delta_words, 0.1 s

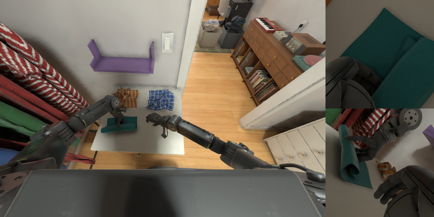R -70 661 303, -30 94 16, -83 -34 44, 30, tips 13 18 105, 18 61 105, 3 61 105, -11 61 103, -23 62 91. L -282 700 293, -4 62 -78, -4 -78 -62, 44, tips 15 0 104, 18 -57 106, 3 -56 106, -11 -51 102, -23 -50 92. Base. Head 0 57. Camera 1548, 1 85 53, 100 -1 0

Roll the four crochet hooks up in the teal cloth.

R right 0 tipaway 0 open 1t500500500l500500500 L left 1 up 2 away 3 tipnear 7 close 31t499478499i500512497m500507497r500502500l500500500 B500500500
